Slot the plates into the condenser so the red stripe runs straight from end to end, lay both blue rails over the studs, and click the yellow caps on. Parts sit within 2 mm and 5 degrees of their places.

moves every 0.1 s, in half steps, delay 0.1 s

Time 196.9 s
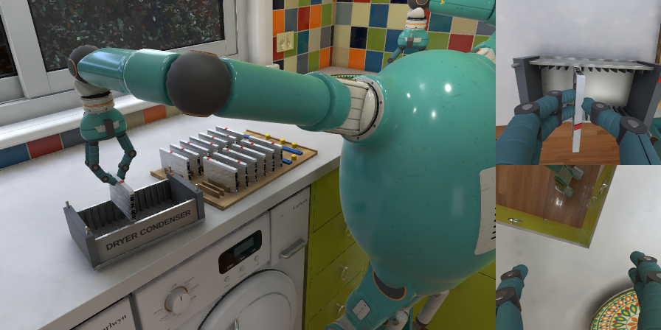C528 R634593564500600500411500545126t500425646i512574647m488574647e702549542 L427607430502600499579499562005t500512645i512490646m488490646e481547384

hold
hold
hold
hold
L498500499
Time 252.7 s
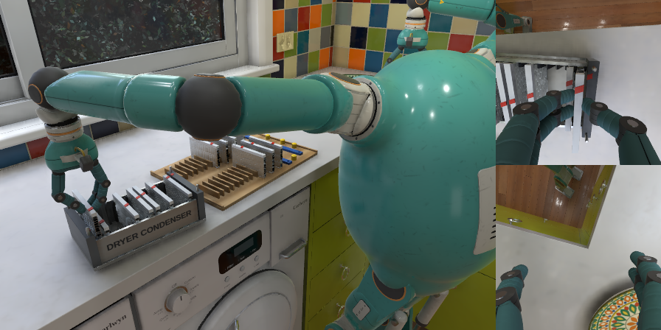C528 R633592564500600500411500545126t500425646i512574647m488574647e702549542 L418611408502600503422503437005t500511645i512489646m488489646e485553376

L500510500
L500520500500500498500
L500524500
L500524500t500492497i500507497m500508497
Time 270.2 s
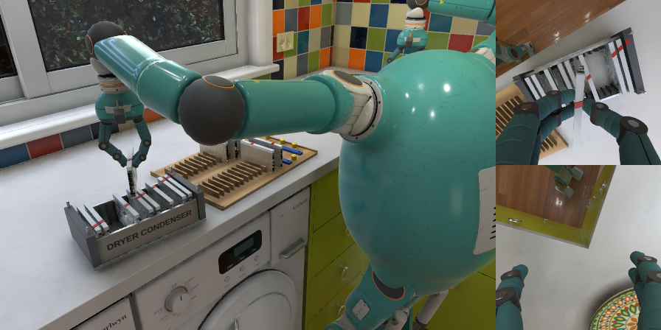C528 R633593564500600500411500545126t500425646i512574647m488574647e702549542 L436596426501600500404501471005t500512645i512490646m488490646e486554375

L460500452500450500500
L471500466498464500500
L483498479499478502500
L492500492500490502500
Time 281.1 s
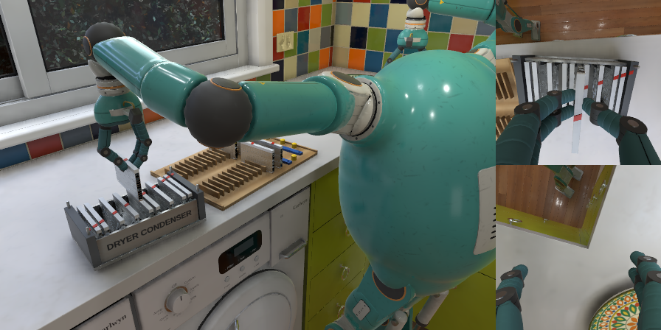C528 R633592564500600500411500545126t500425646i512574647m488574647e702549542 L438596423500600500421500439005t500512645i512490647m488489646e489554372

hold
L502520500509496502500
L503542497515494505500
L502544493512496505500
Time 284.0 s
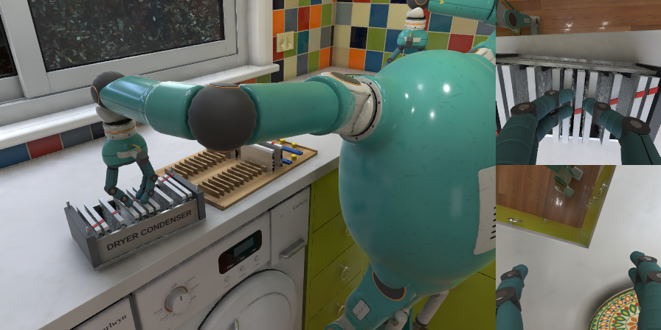C528 R633593564500600500411500545126t500425646i512574647m488574647e702549542 L437617423502600502423502436012t500515645i512486647m488486647e490555371

L500484500t500503500i500498500m500499500
L503472503498504500500t500502500i500497500m500498500
L507464511497510503500t500501500e497502503
L518474524497526503500e495504503
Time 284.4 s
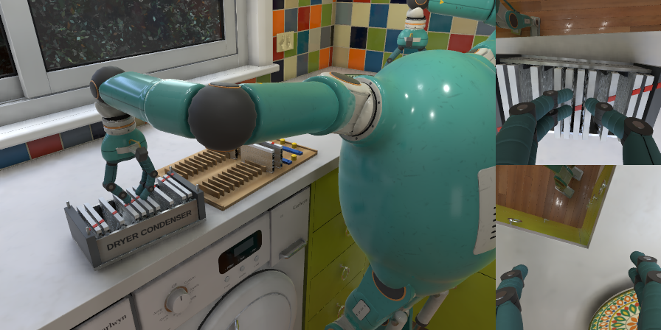C528 R633593564500600500411500545126t500425646i512574647m488574647e702549542 L438614423501600501422502437016t500518645i512484647m488485647e490555371

L532488540498544500500e493502506
L544496553500556500500e490500509
L547500559500562500500e487498513
L549500560500566500500e483496516
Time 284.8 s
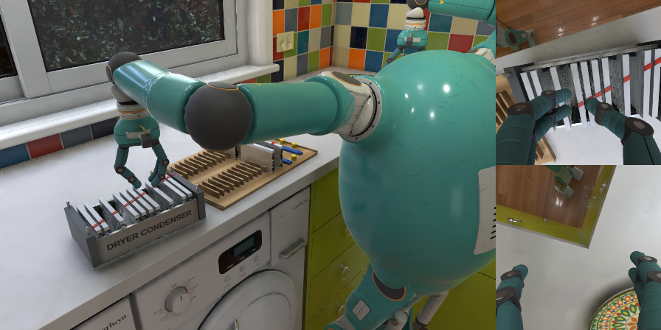C528 R633593564500600500411500545126t500425646i512574647m488574647e702549542 L444610431500600500407500462018t500518645i512483647m488484647e488556372

L549502560500568498500e480494521
L547500561501568498500e479492524
L549502560500566498500e476492528
L549498560500566500500
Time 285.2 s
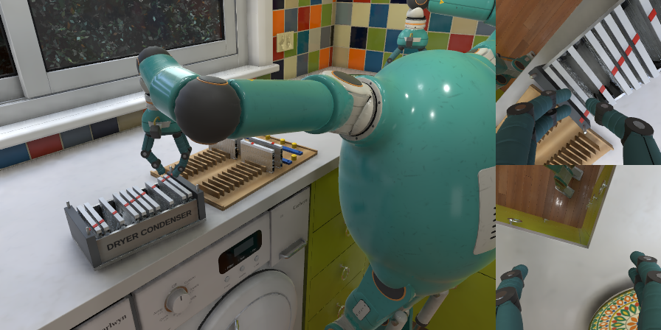C528 R633593564500600500411500545126t500425646i512574647m488574647e702549542 L454610444500600500401500512018t500518645i512483647m488483647e484554377

L549500560500566500500
L549500558502566500500
L549500560501568498500
L549500560500566498500
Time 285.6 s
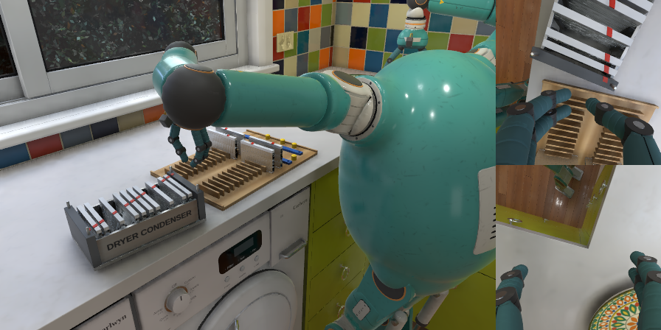C528 R633593564500600500411500545126t500425646i512574647m488574647e702549542 L465610458499600500419500558018t500518645i512483647m488483647e479551385

L549500560500566500500
L547500561500566500500
L549500560500566500500
L549500560501566498500
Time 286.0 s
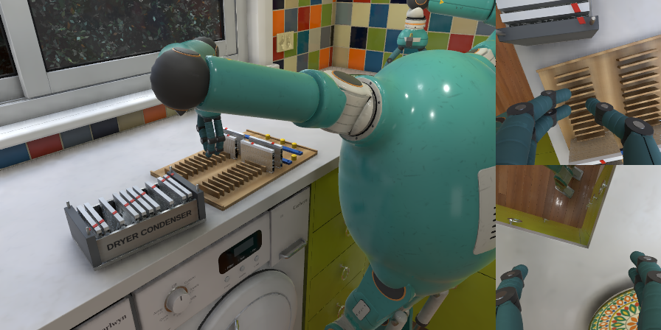C528 R633593564500600500411500545126t500425646i512574647m488574647e702549542 L476610471499600499457500590018t500518645i512483647m488483647e473547397

L549500560501566498500e486476569
L547500561500566500500
L547498561500566500500
L549500560500566500500
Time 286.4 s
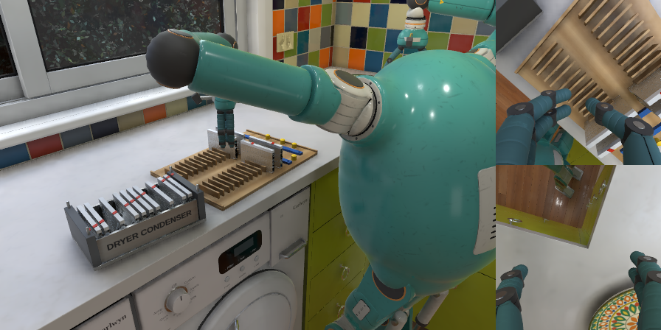C528 R633592564500600500411500545126t500425646i512574647m488574647e702549542 L486610484500600500506500600018t500518645i512483647m488483647e469542413

L549500558500566500500
L546500553501560498500
L538500546501552498500
L526500533500536500500
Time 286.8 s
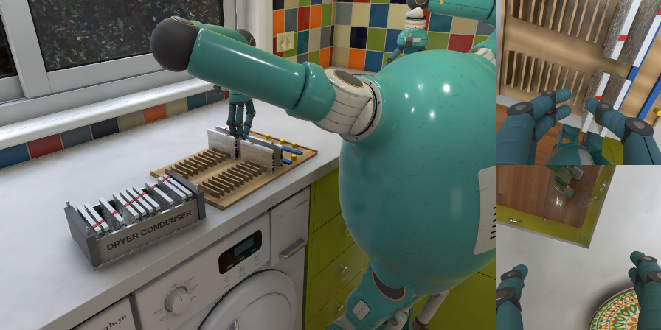C528 R633593564500600500411500545126t500425646i512574647m488574647e702549542 L497610497500600500552500585018t500518645i512483647m488483647e468540430

L517502521500522500500
L509500510502512500500
hold
L500500500500500500500
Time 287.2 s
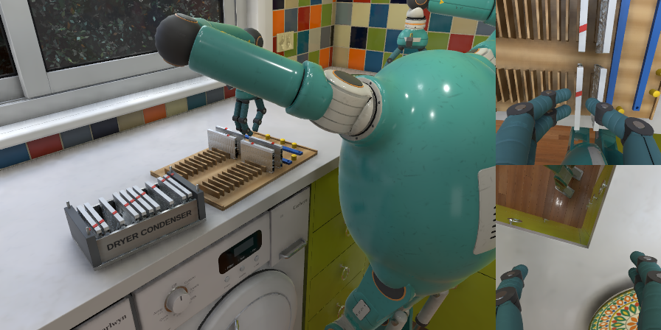C528 R633593564500600500411500545126t500425646i512574647m488574647e702549542 L501610502500600500568500573018t500518645i512483647m488483647e468539437

hold
hold
L500508498e502496500
L500520498
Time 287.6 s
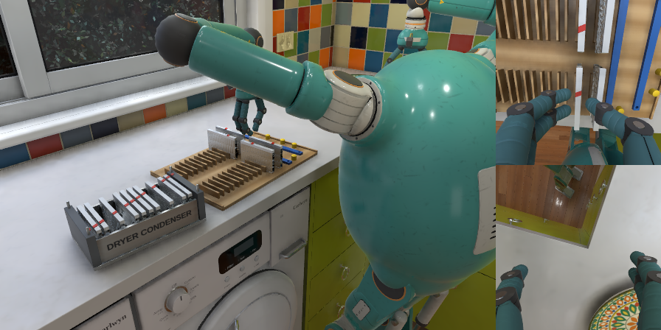C528 R633593564500600500411500545126t500425646i512574647m488574647e702549542 L501610502500600500568500573018t500518645i512483647m488483647e468539437

L498530500
L498538500
L500534502
L500530500t500498500i500504499m500502500
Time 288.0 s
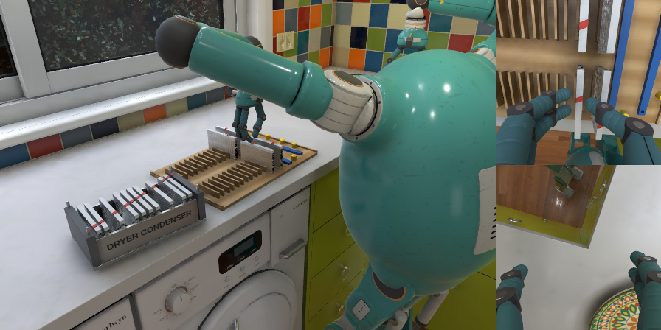C528 R633593564500600500411500545126t500425646i512574647m488574647e702549542 L501616502500600500568500573018t500518645i512483647m488483647e468541438

L500522500t500495500i500506499m500505500
L502514500i500506500
L500506502t500495500i500505500m500505500
L500502500t500495500i500505500m500505500
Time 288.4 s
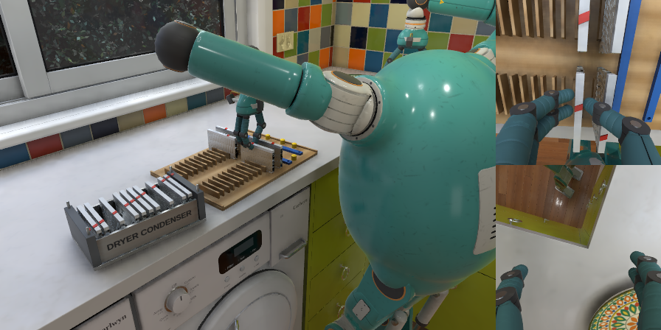C528 R633593564500600500411500545126t500425646i512574647m488574647e702549542 L501621502500600500568500573010t500514645i512487647m488487647e467543439

Lt500501500i500501500m500505500
Lt500496498i500504498m500503498
Lt500491496i500507497m500506497
L500490500t500485494i500510496m500508496
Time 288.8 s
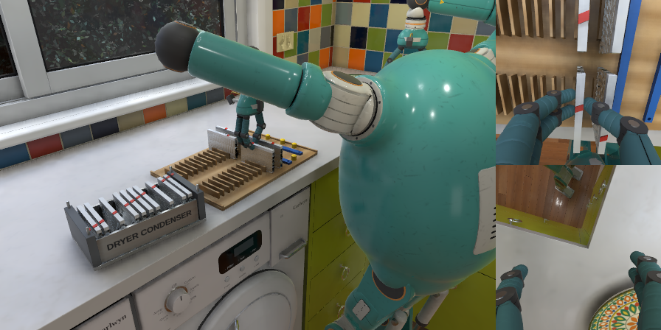C528 R633593564500600500411500545126t500425646i512574647m488574647e702549542 L501621502500600500568500573007t500514646i512489647m488490647e467543439

L500474500t500487494i500509496
L498448500t500487494i500510496m500509496
L497428497e510472481
L484416483e510472463
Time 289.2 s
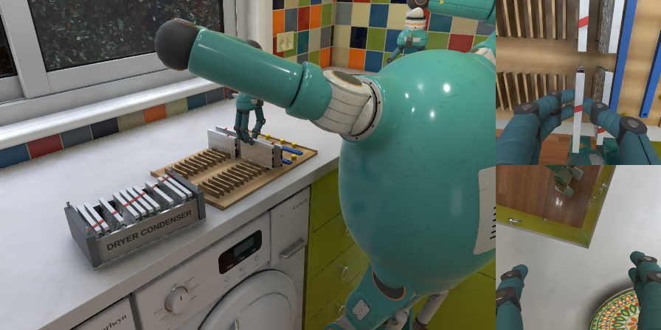C528 R633593564500600500411500545126t500425646i512574647m488574647e702549542 L501615502500600500568500573005t500512645i512490647m488489646e468541438

L467414467500502500500e506482441
L451434448500504500500
L437460433500506500500
L429484427498506500500
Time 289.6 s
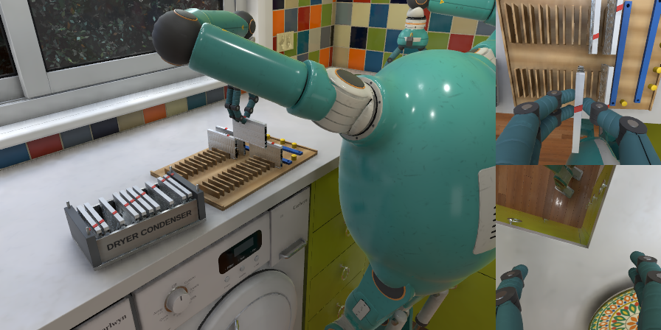C528 R633592564500600500411500545126t500425646i512574647m488574647e702549541 L494598495500600501569500572005t500512645i512490647m488489646e469537425

L426492425498504500500
L426498423498504500500
L426500421498506500500
L426500421500506500500
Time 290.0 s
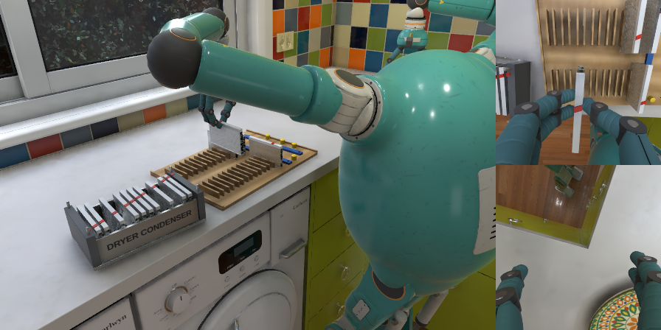C528 R633593564500600500411500545126t500425646i512574647m488574647e702549542 L479596479500600500572500569005t500512645i512490647m488489646e471543405

L426500423500506500500
L426500425499506502500e524528439
L426500423499506502500
L426500425500506500500
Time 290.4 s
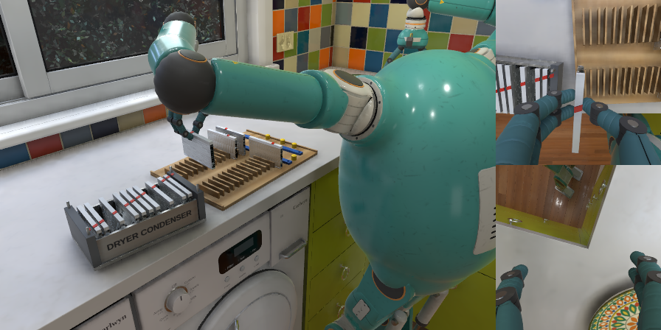C528 R633593564500600500411500545126t500425646i512574647m488574647e702549542 L463596461500600500575500566005t500512645i512490647m488489646e476549389

L426498423498504500500
L432498430498504500500
L442500440498506500500
L459500456
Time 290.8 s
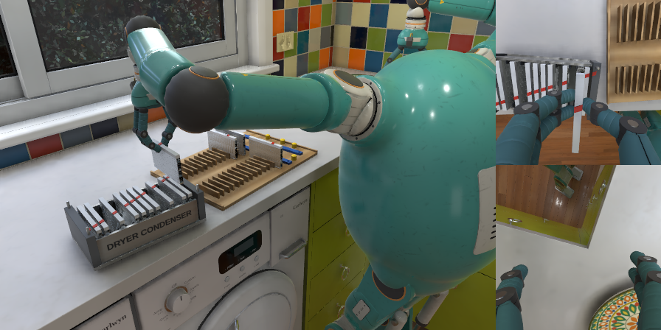C528 R633592564500600500411500545126t500425646i512574647m488574647e702549542 L447596445500600500577500563005t500512645i512490647m488489646e481552381

L475500473e502512493
L488500486e501508496
hold
hold
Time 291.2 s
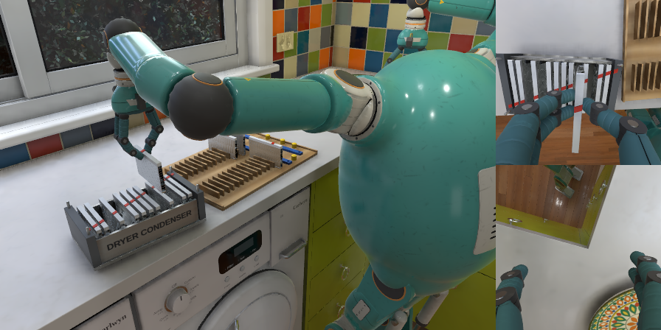C528 R633593564500600500411500545126t500425646i512574647m488574647e702549542 L441596438500600500579500562005t500512645i512490647m488489646e482554379

L500500502
hold
hold
L497520505493500498500
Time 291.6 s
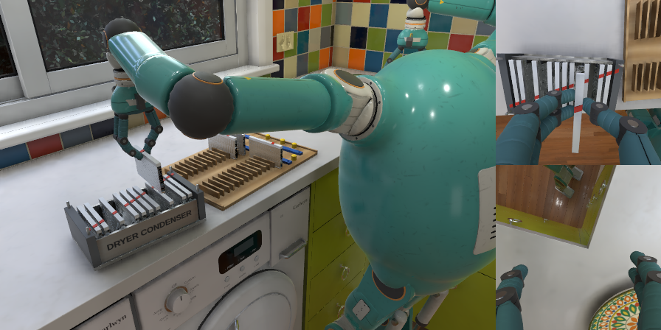C528 R633593564500600500411500545126t500425646i512574647m488574647e702549542 L441596438500600500579500562005t500512645i512490647m488489646e482554379

L494540508486498495500
L494544508486498495500
L497538505493500496500
L499526502
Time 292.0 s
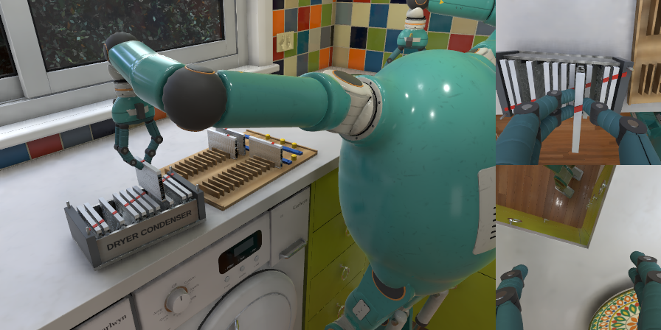C528 R633593564500600500411500545126t500425646i512574647m488574647e702549542 L440604439503600492578503562005t500512645i512490647m488489646e480552383

L500518500
L499512502
L497510503
L499508502502500501500
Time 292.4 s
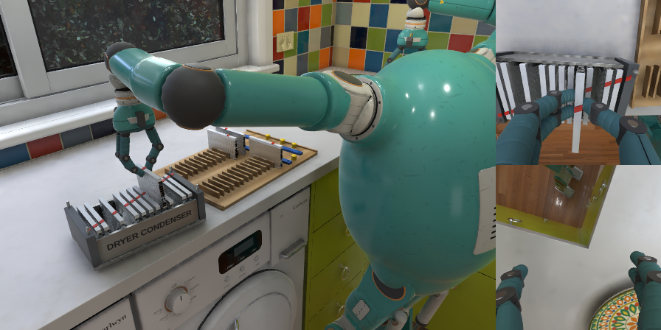C528 R633592564500600500411500545126t500425646i512574647m488574647e702549542 L439608440504600491578502562005t500512645i512490647m488489646e479552384

L501510498505500505500
L504512493508500506500
L506514490510500506500
L505510495507500504500
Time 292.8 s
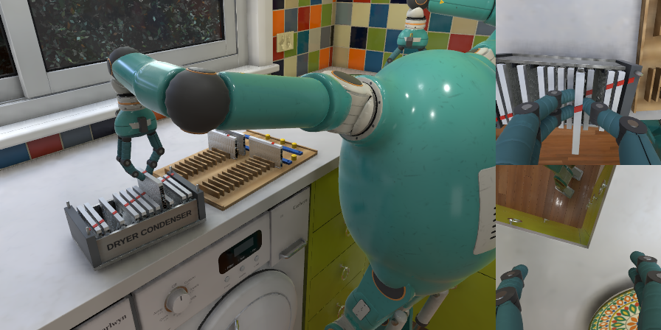C528 R633593564500600500411500545126t500425646i512574647m488574647e702549542 L440610439501600496578502562005t500512645i512490647m488489646e481552381

hold
hold
hold
L500508500
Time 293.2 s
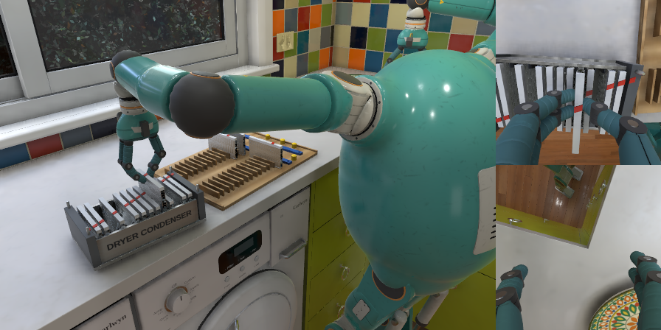C528 R633593564500600500411500545126t500425646i512574647m488574647e702549542 L440611439499600498578502562005t500512645i512490647m488489646e483553379

L500520498
L501526498500500502500
L502524500t500491496i500508497m500508497e503506495
L500518500t500497499i500503499m500503499e500508498
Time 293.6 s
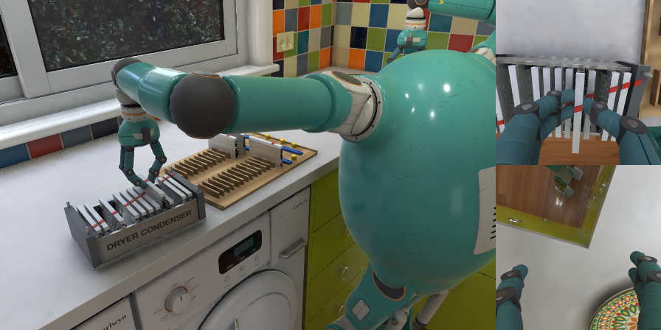C528 R633593564500600500411500545126t500425646i512574647m488574647e702549542 L440615438498600498578502563005t500512645i512490647m488489646e483553379

L500510500t500501500i500499500m500499500
L500504500t500502500i500498500m500498500
Lt500503500i500497500m500497500
hold
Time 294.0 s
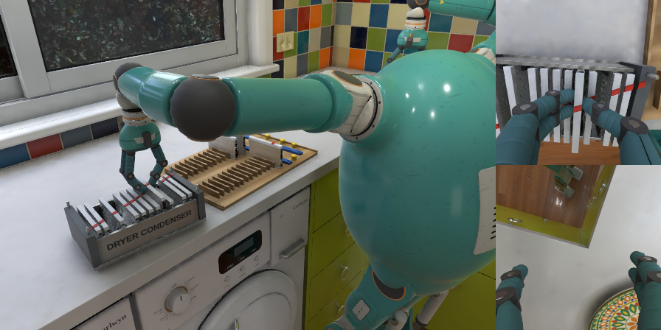C528 R633593564500600500411500545126t500425646i512574647m488574647e702549542 L440617439498600498578502563008t500513645i512487647m488487647e483554378

Lt500504501i500498500m500498500
Lt500504501
L500494500t500504501m500498500
L500484500t500506501i500499500m500498500
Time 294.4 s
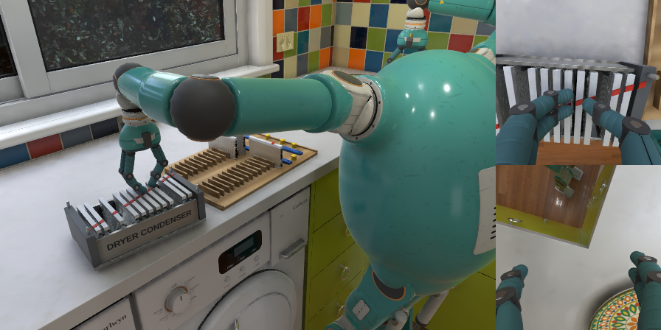C528 R633593564500600500411500545126t500425646i512574647m488574647e702549542 L440617439498600498578502563012t500514645i512485647m488485647e483554378

L504472507501500498500t500503501i500498500
L509464519503500497500t500501500
L517472543501498498500m500499500
L527488572502496500500
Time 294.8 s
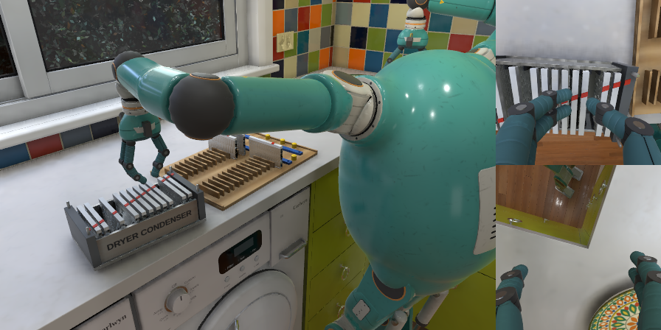C528 R633592564500600500411500545126t500425646i512574647m488574647e702549542 L442611441500600500578501563018t500518646i512484647m488484647e482554379

L534498591500496500500
L538500598500496500500
L540500599500494500500
L540500599502494500500
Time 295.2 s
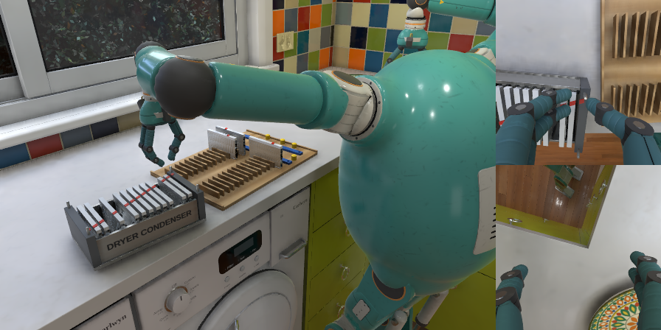C528 R633593564500600500411500545126t500425646i512574647m488574647e702549542 L449610461500600499576501565018t500518645i512483647m488483647e476550390

L538500600502496500500
L538502600500496500500
L541500601500496500500e483476592
L540500599502494500500
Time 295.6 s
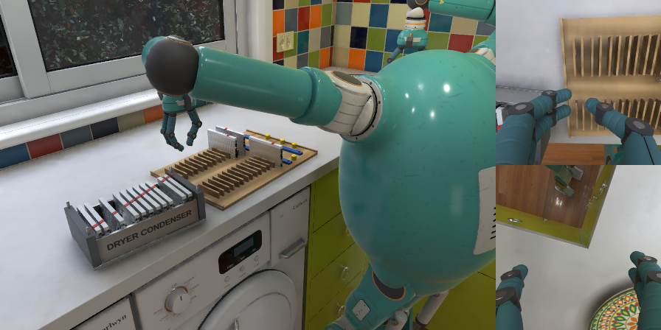C528 R633593564500600500411500545126t500425646i512574647m488574647e702549542 L458610483500600499573501568018t500518645i512483647m488483647e469546408

L538498600
L540500599500496500500
L538500600500496500500
L538500600502494500500
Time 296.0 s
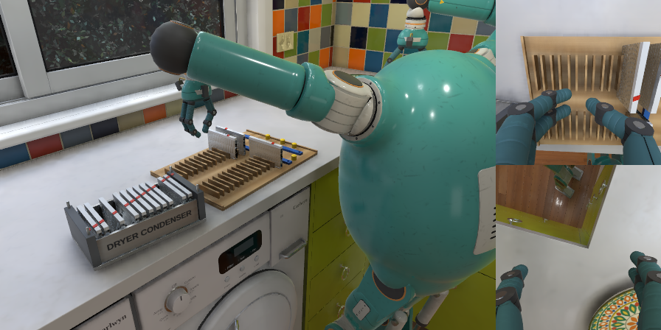C528 R633592564500600500411500545126t500425646i512574647m488574647e702549542 L466610505500600499571501571018t500518645i512483647m488483647e467541429

L536500590
L531500577500496500500e517496578
L524500556e515496556
L515500536e512494534
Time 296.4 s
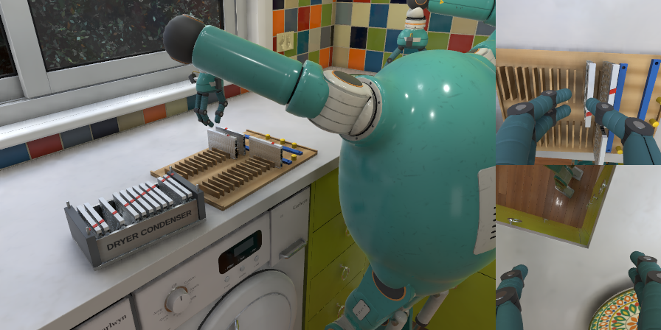C528 R633592564500600500411500545126t500425646i512574647m488574647e702549542 L473610523500600499568500573018t500518645i512483647m488483647e469541449

L506502517e506498515
hold
hold
hold
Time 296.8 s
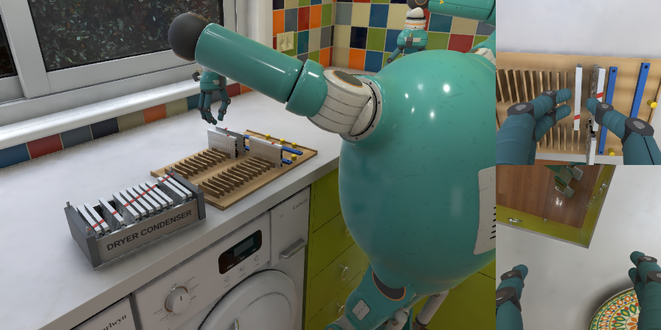C528 R633593564500600500411500545126t500425646i512574647m488574647e702549542 L475610527500600500568500573018t500518645i512483647m488483647e471540454

L500510498
L500522498
L498532499500498500500
L498538500
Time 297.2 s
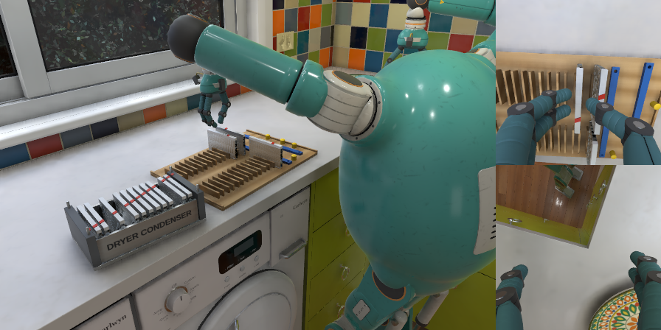C528 R633593564500600500411500545126t500425646i512574647m488574647e702549542 L475613526500600499568500573018t500518645i512483647m488483647e471541454

L500536500
L502530500t500496500i500505500m500504500
L502520500t500495500i500506500m500505500
L500512500t500495500i500506500m500505500
